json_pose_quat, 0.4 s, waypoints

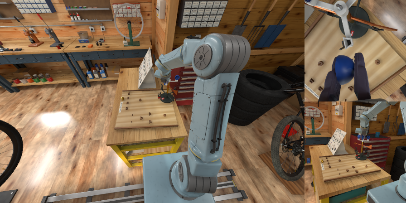R 599 3 264, 34 -25 -91, -60 -80 -1, 18. Base. Camera 18 175 709, 67 -8 -74, -11 -99 0
{"arm": {"position": [0.599, 0.003, 0.264], "rotation": [0.065, 0.926, -0.309, 0.207], "gripper": 0.018}, "base": [0.000, 0.000, 0.000]}

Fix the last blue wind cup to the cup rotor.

{"arm": {"position": [0.609, -0.002, 0.264], "rotation": [0.066, 0.926, -0.309, 0.208], "gripper": 0.000}}
